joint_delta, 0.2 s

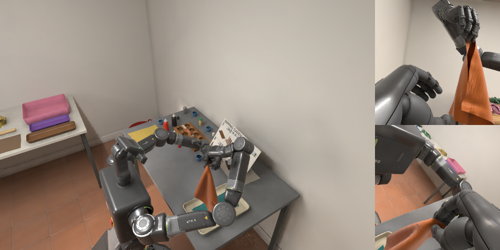R joints 105 28 -64 67 141 -106 -61, 430 -96 408, -14 19 -97, -56 79 24, 0, tips 15 47 121, 21 57 125, 4 54 124, -13 52 121, -27 54 109. L joints 91 24 -113 53 25 82 109, 509 27 237, -61 -71 -34, -37 64 -67, 38, tips 15 -20 124, 21 -73 125, 4 -73 125, -12 -74 122, -28 -76 109. Torso joints 267. Base. Camera -76 -811 1281, 38 72 -58, 87 -49 -2

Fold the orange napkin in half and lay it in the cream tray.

Rt502506498i499491497m500498499r500500500l500500500 L512490468504516481583495t500496500i500503500m500501500r500502500l500500500 B500500500
